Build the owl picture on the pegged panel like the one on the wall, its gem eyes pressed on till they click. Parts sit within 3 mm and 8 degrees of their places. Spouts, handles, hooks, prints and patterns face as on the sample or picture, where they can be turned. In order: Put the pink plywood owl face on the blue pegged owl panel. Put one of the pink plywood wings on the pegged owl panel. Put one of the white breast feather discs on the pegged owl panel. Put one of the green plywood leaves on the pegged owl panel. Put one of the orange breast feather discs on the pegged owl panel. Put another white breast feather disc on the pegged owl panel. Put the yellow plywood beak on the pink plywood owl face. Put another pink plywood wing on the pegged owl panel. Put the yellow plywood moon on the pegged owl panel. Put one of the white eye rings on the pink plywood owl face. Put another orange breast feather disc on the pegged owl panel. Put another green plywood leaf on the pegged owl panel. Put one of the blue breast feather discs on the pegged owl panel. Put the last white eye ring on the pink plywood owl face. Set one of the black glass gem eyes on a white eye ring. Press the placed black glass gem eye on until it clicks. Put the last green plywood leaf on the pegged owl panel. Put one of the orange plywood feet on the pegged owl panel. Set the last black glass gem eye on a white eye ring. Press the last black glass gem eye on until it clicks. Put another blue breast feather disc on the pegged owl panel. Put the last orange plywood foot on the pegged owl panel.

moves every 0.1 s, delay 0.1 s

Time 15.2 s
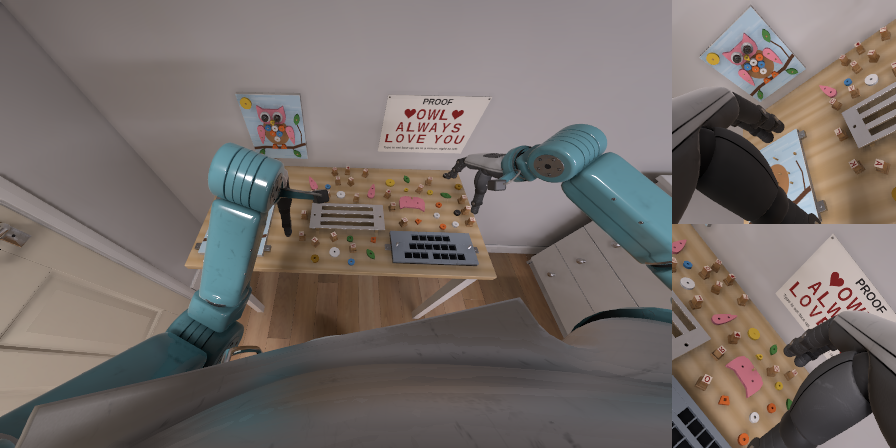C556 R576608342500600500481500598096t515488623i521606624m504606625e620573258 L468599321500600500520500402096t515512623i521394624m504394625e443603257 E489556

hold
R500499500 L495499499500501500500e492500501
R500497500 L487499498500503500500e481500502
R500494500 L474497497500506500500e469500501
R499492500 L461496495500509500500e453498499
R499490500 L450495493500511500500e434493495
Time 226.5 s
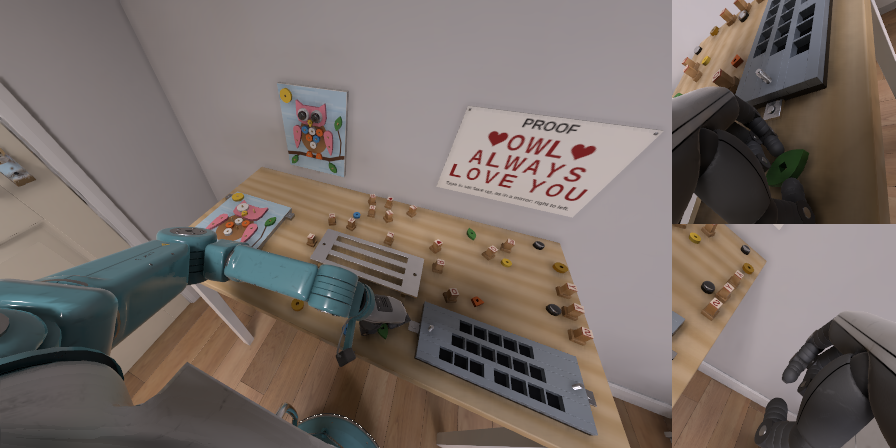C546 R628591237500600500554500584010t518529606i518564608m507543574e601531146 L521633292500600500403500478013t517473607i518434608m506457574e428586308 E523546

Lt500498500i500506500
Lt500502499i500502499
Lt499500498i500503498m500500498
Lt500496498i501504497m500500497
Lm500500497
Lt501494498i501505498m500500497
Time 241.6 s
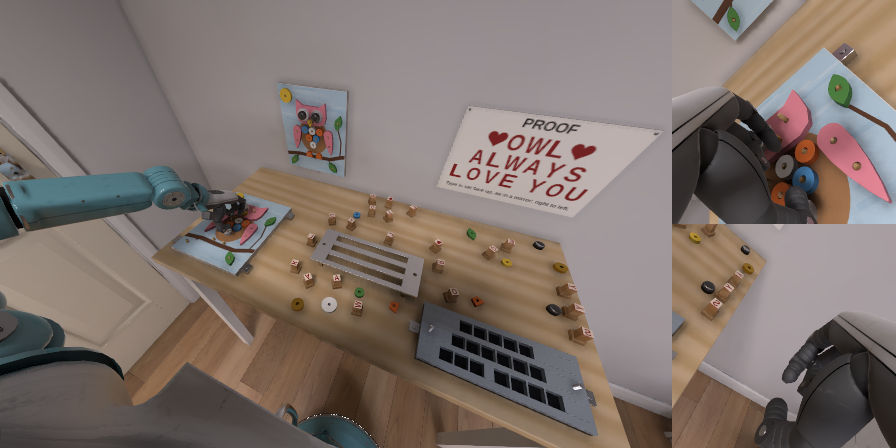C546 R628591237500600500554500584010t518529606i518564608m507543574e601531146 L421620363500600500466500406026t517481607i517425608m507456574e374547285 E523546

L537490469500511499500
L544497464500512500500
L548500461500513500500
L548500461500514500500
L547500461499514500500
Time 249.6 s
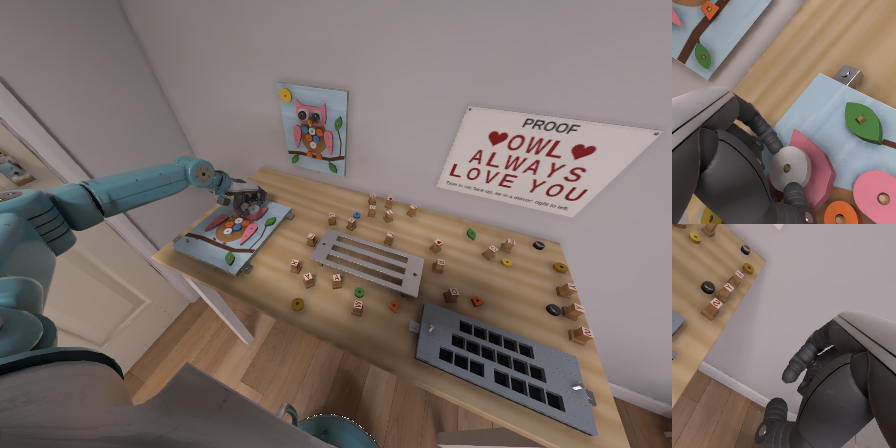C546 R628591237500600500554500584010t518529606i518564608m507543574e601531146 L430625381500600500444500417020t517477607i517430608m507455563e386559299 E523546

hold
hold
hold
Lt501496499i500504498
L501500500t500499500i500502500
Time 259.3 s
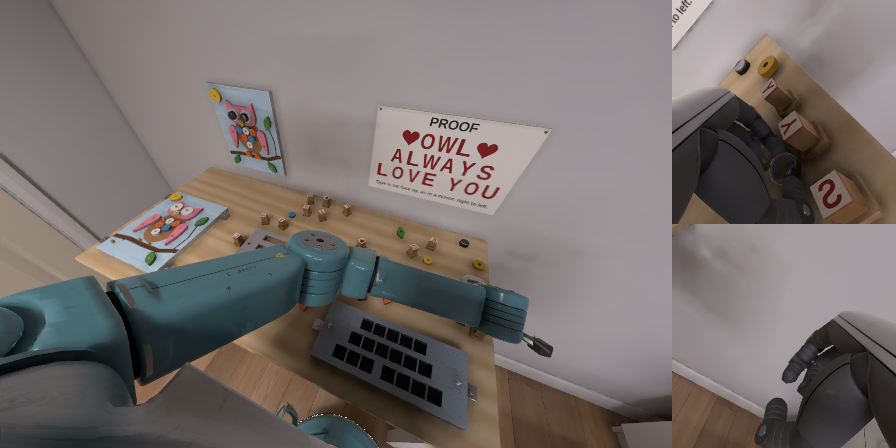C546 R628591237500600500554500584010t518529606i518564608m507543574e601531146 L570633304500600500460500408012t517473607i517435608m506457574e488576296 E523546

Lt501495498m500500497
Lt501495499i501505499m500500497
Lt500495499m500500497
Li501506499m500500497
Lt500494498i500506498m500500497
Lm500500497
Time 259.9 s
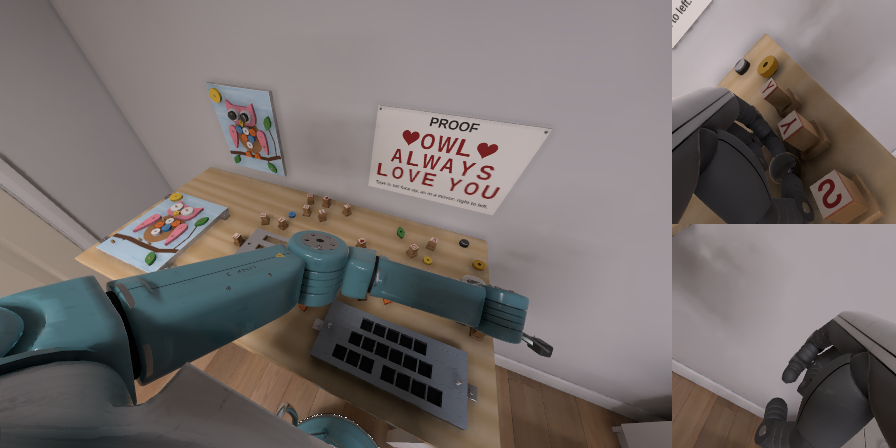C546 R628591237500600500554500584010t518529606i518564608m507543574e601531146 L570633304500600500460500408010t518471606i518436608m506457569e488576296 E523546

L500499500
L500492500m500500497
L498482501e499490508
L489471505500499500500
L477465509t500495498m500499498
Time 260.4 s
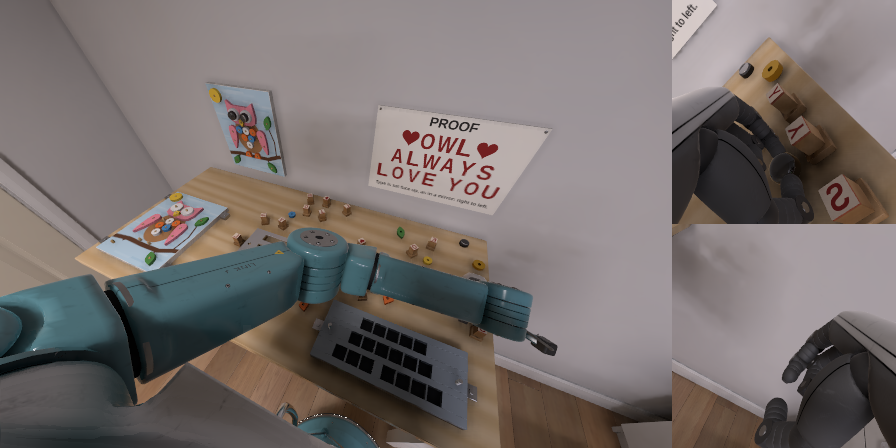C546 R628591237500600500554500584010t518529606i518564608m507543574e601531146 L569630304500600500460501408010t518471606i517436608m506457565e487575297 E523546

L461469516
L448478521499499501500e454495533
L440488524499498501500e446497531
L438496525500498501500e441499525
L438500525500498501500e438500519
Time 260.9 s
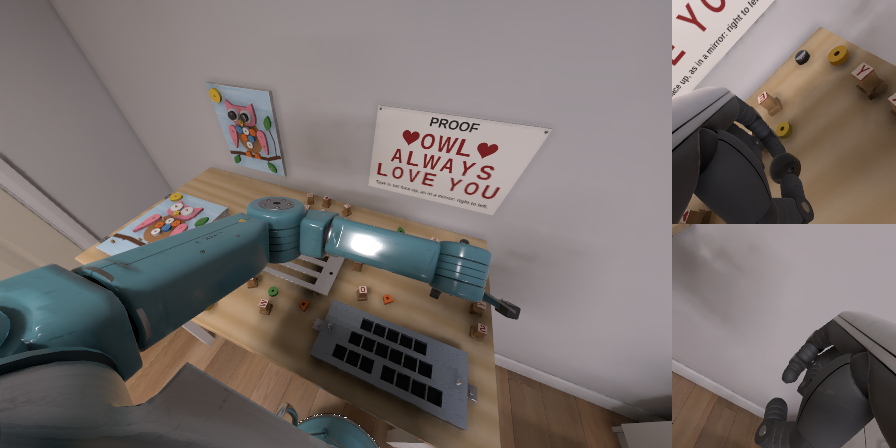C546 R628591237500600500554500584010t518529606i518564608m507543574e601531146 L548616312500600500462500408011t518471606i517436608m506456563e468571312 E523546

L437501525e436498514
L437501525499498500500e435496509
L438501525e436493503
L438501524500498501500e435490498
L438500524500498501500e436487492
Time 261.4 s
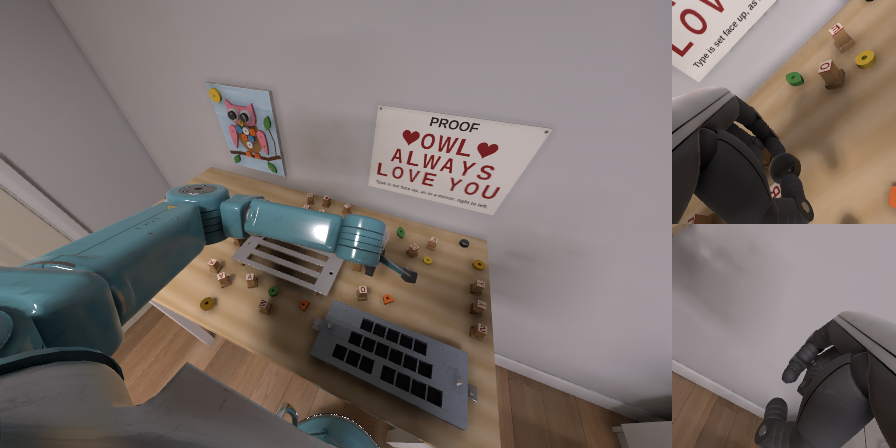C546 R628591237500600500554500584010t518529606i518564608m507543574e601531146 L515616326501600500464500407011t518471606i517436608m506456563e434569319 E523546

L439500525e437485486
L439500525500498500500e439483480
L438500524e441481475
L438500524500498501500e447478473
L438500525500498501500
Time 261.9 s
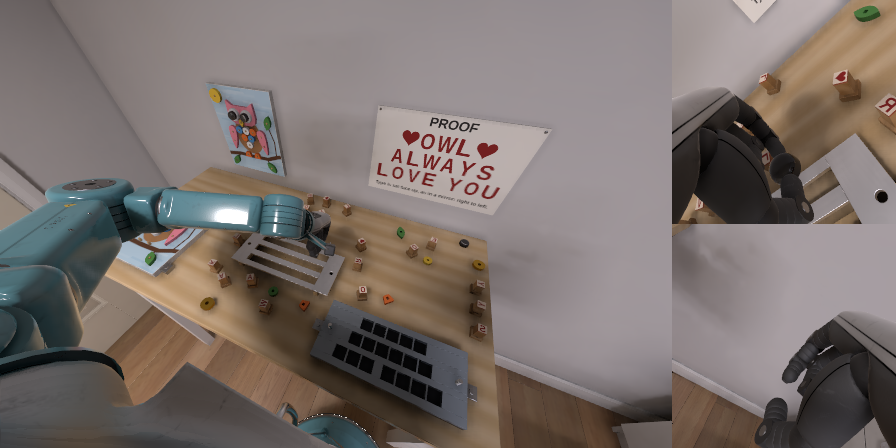C546 R629591237500600500554500584010t518529606i518564608m507543574e601531146 L483616339500600500467500406011t518471606i517436608m506456563e401561310 E523546

L438500525500498500500
L438500525500498500500
L438500525500498500500i501507497m500499500
L439500525500498500500
L438500525500498500500
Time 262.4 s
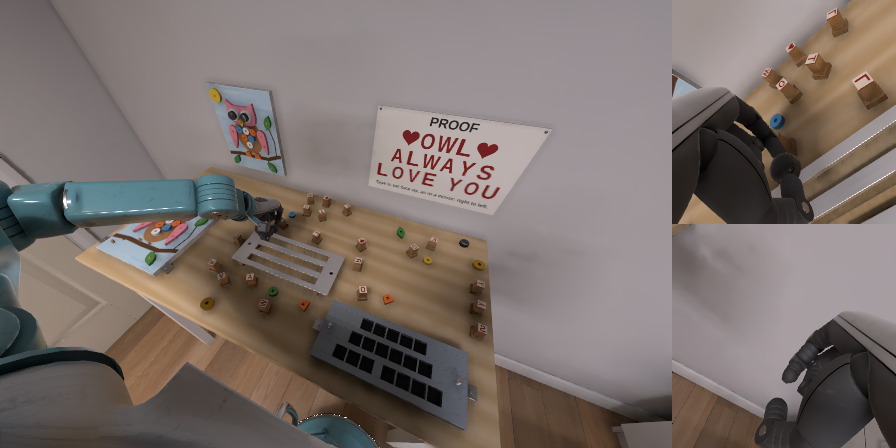C546 R628591237500600500554500584010t518529606i518564608m507543574e601531146 L450616352500600500470500405011t518471606i517436608m506455563e380550294 E523546

L438500524
L438500524500498501500
L439500525
L439500525500498500500
L438500525
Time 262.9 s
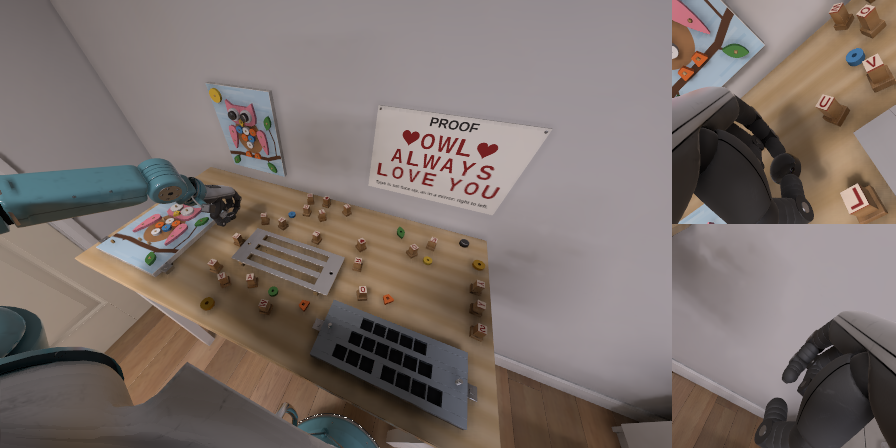C546 R628591237500600500554500584010t518529606i518564608m507543574e601531146 L414616366500600500473500404011t518471606i517436608m506455563e373544283 E523546

L439500524500499500500
L441500524501499501500
L445501522501498501500
L456507517
L470512511
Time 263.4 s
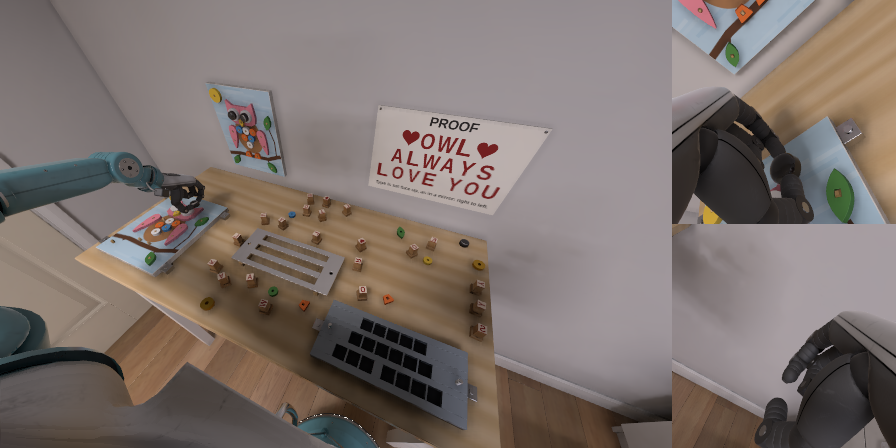C546 R628591237500600500554500584010t518529606i518564608m507543574e601531146 L385616378500600500476500403011t518471606i517436608m506455563e374546286 E523546

L485512506
L495509502
L499506500
hold
hold
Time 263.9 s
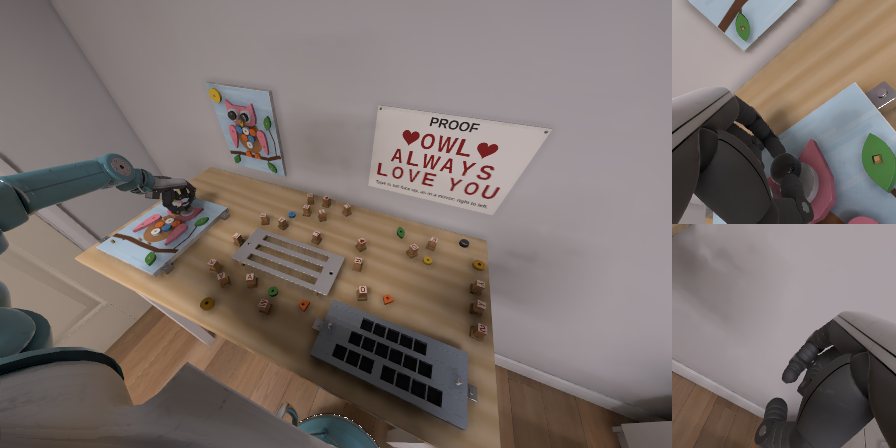C546 R628591237500600500554500584010t518529606i518564608m507543574e601531146 L377621381500600500477500403011t518471606i517436608m506455563e377550291 E523546

hold
L499500500
L497502499t500496499
L496503499
L497503499
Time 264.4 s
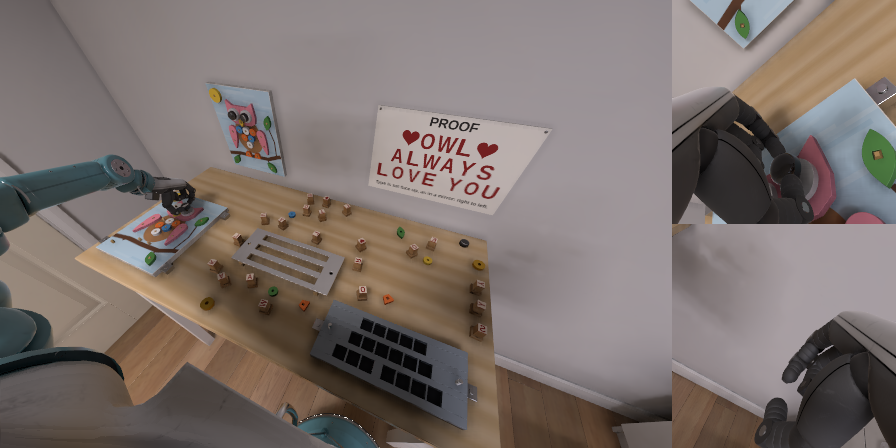C546 R628591237500600500554500584010t518529606i518564608m507543574e601531146 L376622380500600500477500403011t518471606i518436608m506455563e377550291 E523546

L498502499
L499503500
L500503500
L500504500
L500503500
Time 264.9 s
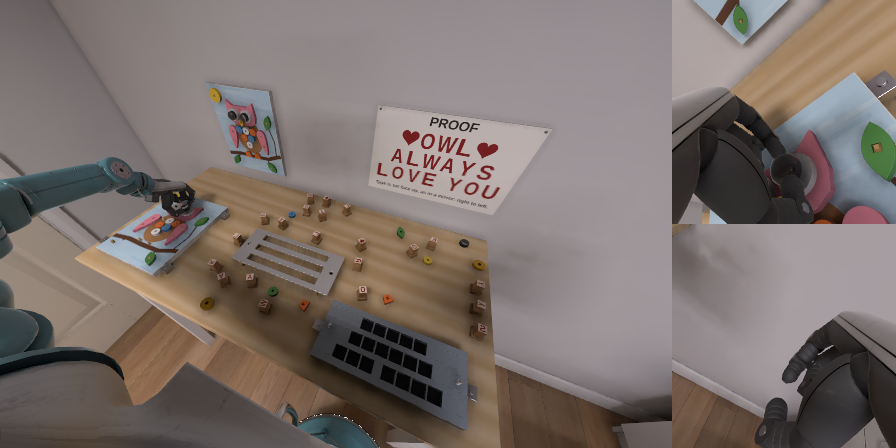C546 R628591237500600500554500584010t518529606i518564608m507543574e601531146 L376623380500600500477500403011t518471607i518436608m506455563e378551291 E523546

L500503500
hold
hold
hold
Lt501497499i501503498
L500499500t501500500i500501500
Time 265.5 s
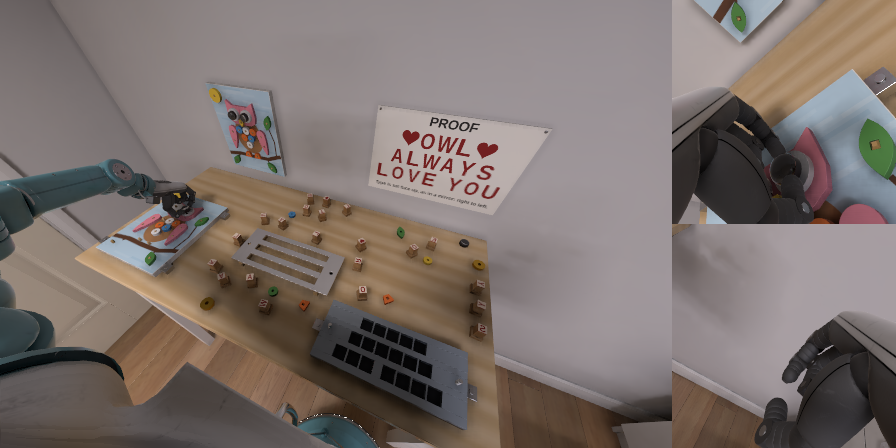C546 R628591237500600500554500584010t518529606i518564608m507543574e601531146 L376624380500600500477500403011t518471607i518436608m506455563e378551291 E523546

L500498500t500501500i500499500
L500495500t499502500i500498500
L500491500t499503500i500498500
L500487500i499498500
L500490500i500498500m500500501
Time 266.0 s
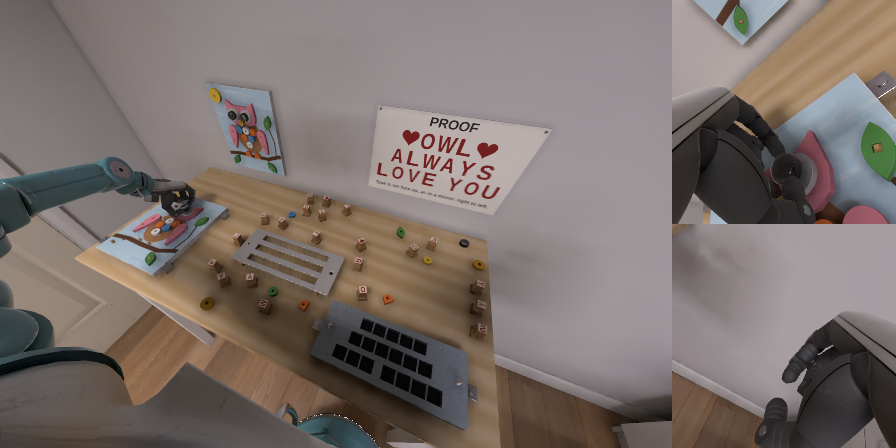C546 R628591237500600500554500584010t518529606i518564608m507543574e601531146 L376622380500600500477500403015t518473607i517434608m506455563e377551291 E523546

Lm500501505
Lt500500499m500501506
Lm500500506
Lt500496499i500504499m500501508
Lt500495500i500506500m500501506
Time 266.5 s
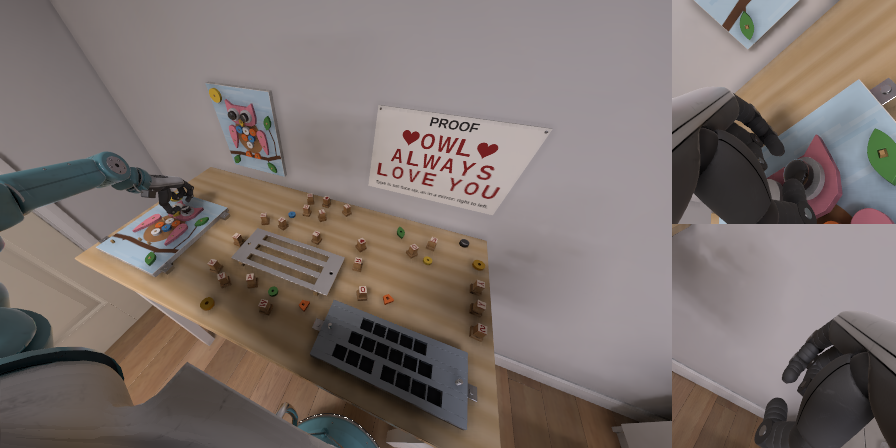C546 R628591237500600500554500584010t518529606i518564608m507543574e601531146 L376620380500600500477500403016t517475606i517432608m506456568e377550290 E523546

L500500501
L499500502499500499500t500497500i501505500
L499501502i501506500
L499502501500500500500t500498500
Lt500498500i500505500
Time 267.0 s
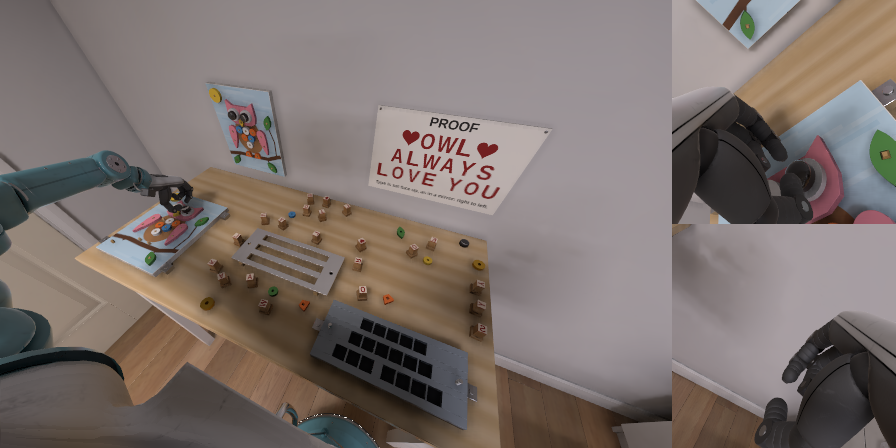C546 R628591237500600500554500584010t518529606i518564608m507543574e601531146 L376620381501600500477500403007t517469606i518439608m506457574e378550291 E523546

L500501499t500497500i500506500
Lt500496500
L500502500t500496500i501505499
L500504500t500496500
L500506500t500497500
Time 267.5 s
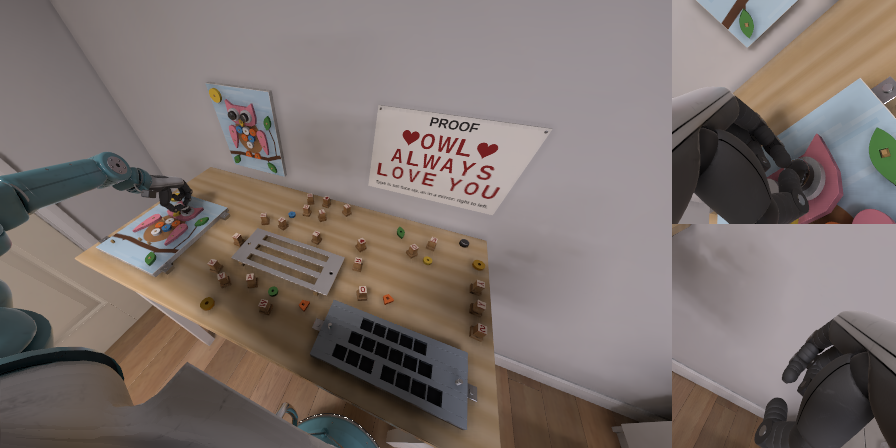C546 R628591237500600500554500584010t518529606i518564608m507543574e601531146 L375621381500600500477500403000t517465607i519447608m507457574e378550291 E523546

L500506500t500497500i500501500
L500508500t500498501
L500510500t500497501
L500512499
L500514499
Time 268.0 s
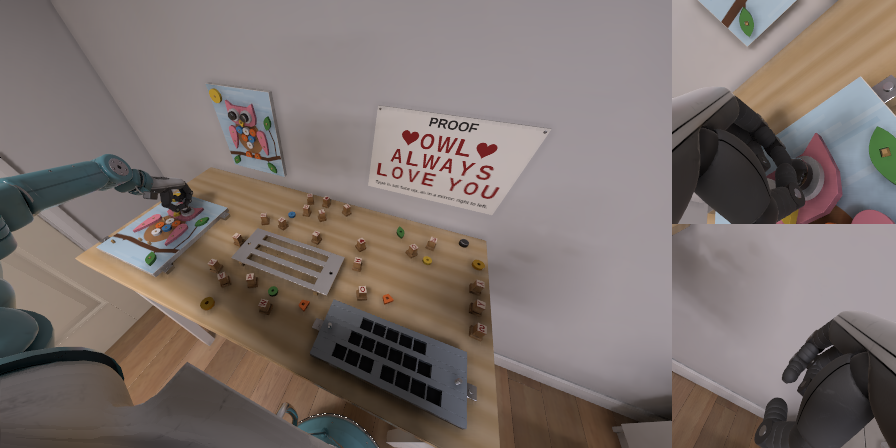C546 R628591237500600500554500584010t518529606i518564608m507543574e600531146 L375622382501600501477501403000t517460605i519449607m506457574e378551292 E523546

L500514499t501497501
hold
hold
L500508499t500508502i498490502
L500502499t500513500i497482501
L500499500t500522502i497476501
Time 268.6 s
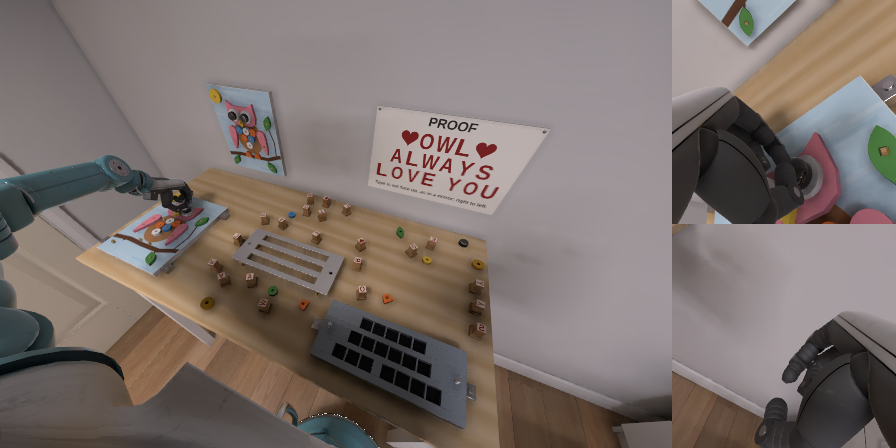C546 R628591237500600500554500584010t518529606i518564608m507543574e600531146 L375622381500600501477501403000t517460605i519448606m506457574e378551292 E523546

L500495500t500518501i497481500
L501494500t500508501i500496500
L501496500t500499500i501504500
L500499500t500496500i501506500
hold
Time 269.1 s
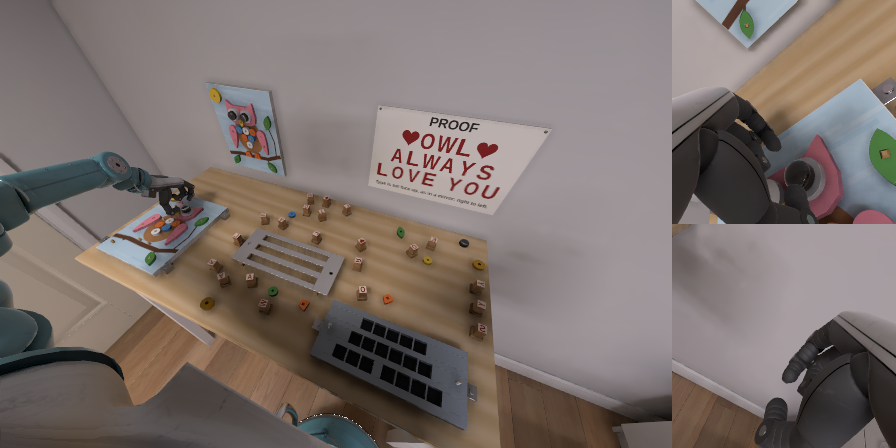C546 R628591237500600500554500584010t518529606i518564608m507543574e601531146 L376620381500600500477500403022t517479606i517427607m506457574e378550291 E523546

L500502499
L501505499
L501509499
L501511500
L500509500
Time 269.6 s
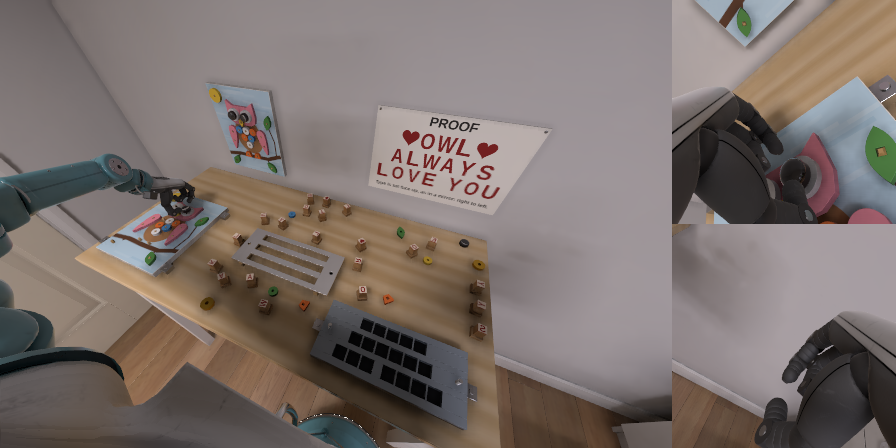C546 R628591237500600500554500584010t518529606i518564608m507543574e601531146 L376622380500600500477500403018t517476606i517430607m506457574e378551291 E523546

L501506500
L500503500
L500501500
hold
hold
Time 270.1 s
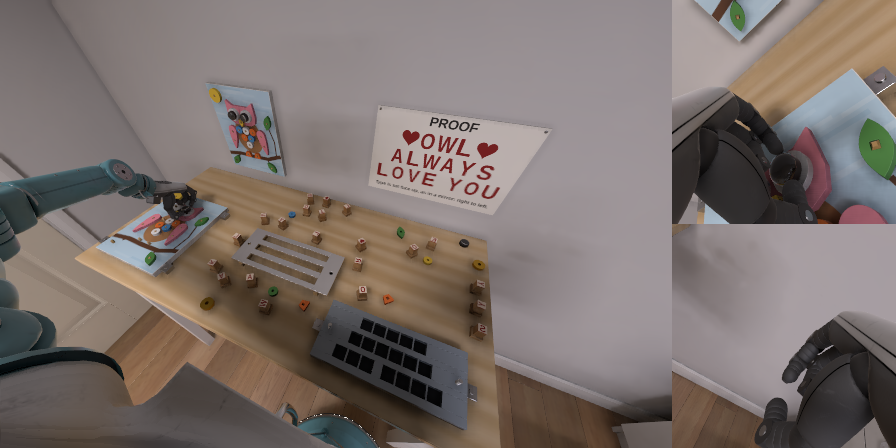C546 R628591237500600500554500584010t518529606i518564608m507543574e601531146 L376625380500600500477500403018t517476606i517430607m506457574e378552292 E523546

Lt499501500i500502500
Lt500499500i500505500
Lt500498500
Lt500497500i500505500
Lt500496500i500505500
Li500500501
Lt500500499i500501499
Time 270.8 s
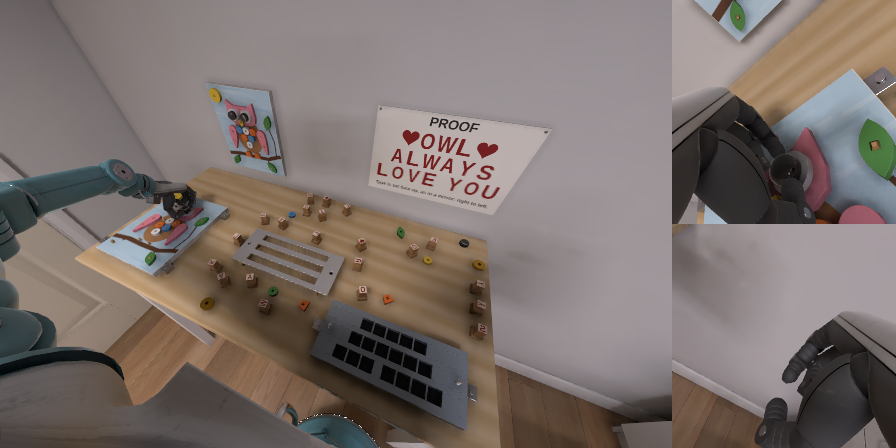C546 R628591237500600500554500584010t518529606i518564608m507543574e601531146 L376625381500600500477500403012t517473606i518436608m506457574e378552292 E523546

Lt501497499i501504498m500500498
Lt500495498i501507497m500500497
Lt500494498i501507497m500500497
Lt500493498i501508497m500500497
Lm500500497
Lm500500497
Lm500500497
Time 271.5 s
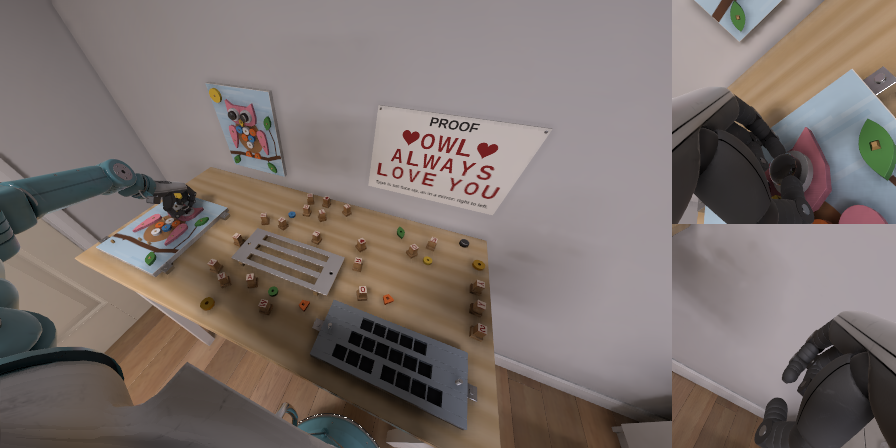C546 R628591237500600500554500584010t518529606i518564608m507543574e601531146 L376625381500600500477500403011t517472606i518436608m507456570e378552292 E523546

hold
L500500500m500500497
L500499500
L500498500m500500497
hold
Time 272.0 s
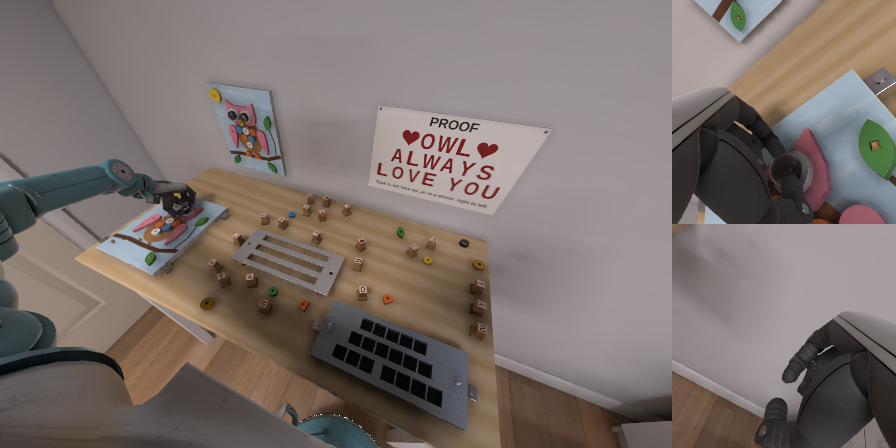C546 R628591237500600500554500584010t518529606i518564608m507543574e601531146 L376625380500600500477500403011t517472607i517436608m507456566e378552291 E523546

L500498501
Lm500499498
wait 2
L500498500t500497498i501504498
L500497500t500500499i500500501m500501501
L500496500t500501500i500499500
L500495500t500502500i500498500
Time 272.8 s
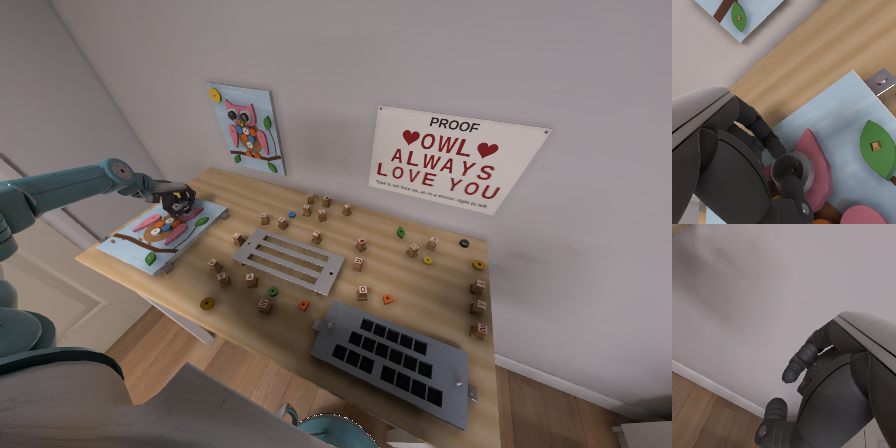C546 R628591237500600500554500584010t518529606i518564608m507543574e601531146 L376624380500600500477500403011t517472607i518436609m507456563e378552291 E523546

L501490500t500503500i500497499
L504484500499501500500t499505500i499494499m500500502
L519483498500504501500t499503500m500500506
L538486496500508501500t500501500m500500508
L554492495501512501500i500499500
